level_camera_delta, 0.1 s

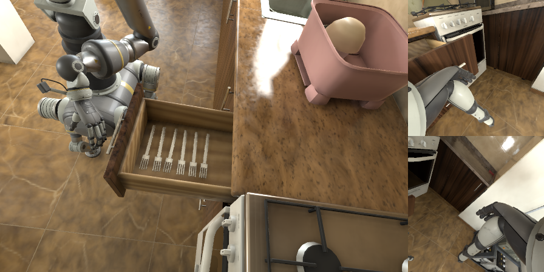R -391 312 286, 0 100 0, -10 0 -100, 81, tips 13 -10 103, 18 89 104, 3 90 105, -11 90 102, -24 88 86. L -289 607 329, -30 86 -41, -81 0 58, 81, tips 13 10 103, 18 -89 104, 3 -90 105, -11 -90 102, -24 -88 86. Camera 684, 12 85 51, 99 -14 0

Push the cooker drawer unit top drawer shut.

R500500500 L510501499500500500500
